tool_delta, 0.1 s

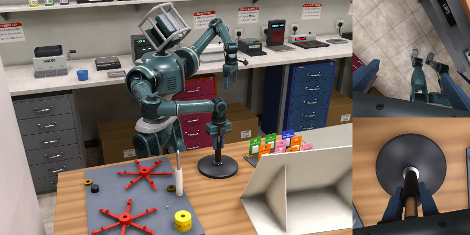R 170 789 1366, 0 100 0, 94 0 35, 27. L 295 662 1870, 0 100 0, -53 0 -85, 110. Base. Camera 907, -1 42 91, 100 3 0

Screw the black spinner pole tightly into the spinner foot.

R500501503501500556473 L500500500 B500500500
